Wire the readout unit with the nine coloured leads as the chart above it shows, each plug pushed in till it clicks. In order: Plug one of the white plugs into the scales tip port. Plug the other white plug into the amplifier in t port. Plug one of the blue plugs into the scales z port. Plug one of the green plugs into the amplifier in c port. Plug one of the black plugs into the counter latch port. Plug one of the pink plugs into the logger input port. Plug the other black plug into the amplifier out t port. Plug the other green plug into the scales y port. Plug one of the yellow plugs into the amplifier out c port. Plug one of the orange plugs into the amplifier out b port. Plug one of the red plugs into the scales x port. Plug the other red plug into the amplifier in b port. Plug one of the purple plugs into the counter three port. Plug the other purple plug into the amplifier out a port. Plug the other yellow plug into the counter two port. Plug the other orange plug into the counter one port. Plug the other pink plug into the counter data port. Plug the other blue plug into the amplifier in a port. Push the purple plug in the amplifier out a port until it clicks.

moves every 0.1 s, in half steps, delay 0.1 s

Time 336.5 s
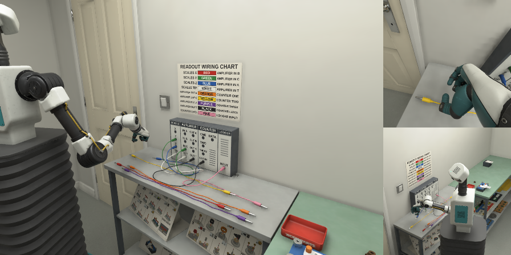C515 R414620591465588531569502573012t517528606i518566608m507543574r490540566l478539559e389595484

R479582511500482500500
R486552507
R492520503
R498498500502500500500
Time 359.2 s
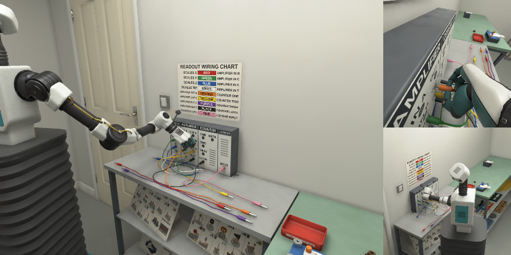C515 R496616559532588535573500432000t515536605i518558607m507545563r490543556l478542551e410579498

R507494518
hold
hold
R498494504
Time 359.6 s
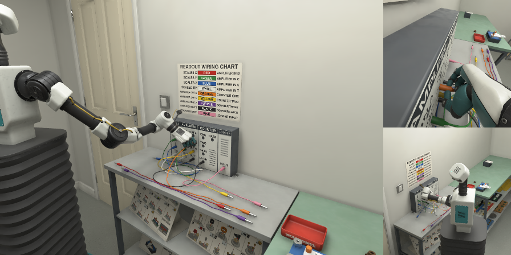C515 R497616561532588535573500432000t515537605i518559607m507545563r490543556l478542551e410578500

R494496496
R494496496
hold
Rt503517490i503484491r499501499
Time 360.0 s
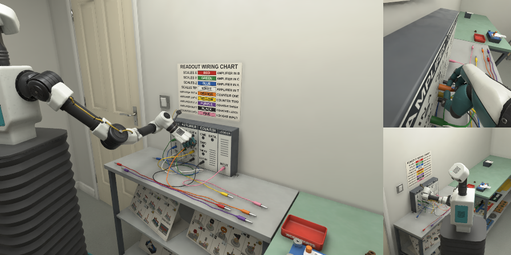C515 R497616561532588535574500432000t517536605i519559607m507545563r490543556l478542551e410579498

Rt503516490
Rt503518488i503482489
R496496498t502510495i502490495
Rt499500500i500499500r501500500
R496494496t499498500i499502500
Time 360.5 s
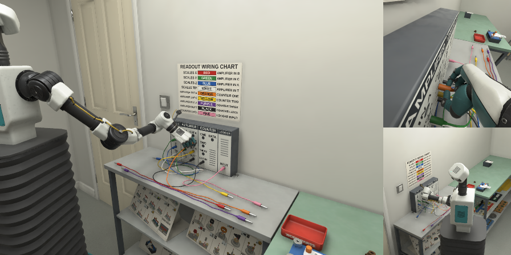C515 R497616560532588535574500432000t517536606i519559607m507545563r489543556l478542551e410579498

Rt499496500i499504500
R496490494t500494500i499505499m500499503r500498502l500499501
R491480491t501494500i499505499m500499507r500497504l501497503
R487464481i499503500m500499508r500498506l500498505
